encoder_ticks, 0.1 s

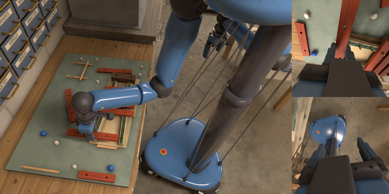R joints 3 -40 142 0 -102 1, 195 -223 127, 0 0 -100, -7 -100 0, 94. L joints 78 3 106 0 -108 -33, 154 575 106, -1 0 -100, 71 -70 -1, 29. Torso joints 770. Base. Camera -307 695 930, 46 -41 -79, -62 -79 4
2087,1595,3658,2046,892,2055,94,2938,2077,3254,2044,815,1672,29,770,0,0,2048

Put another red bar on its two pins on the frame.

2087,1596,3658,2046,892,2056,94,2956,2001,3343,2044,798,1648,0,770,0,0,2048
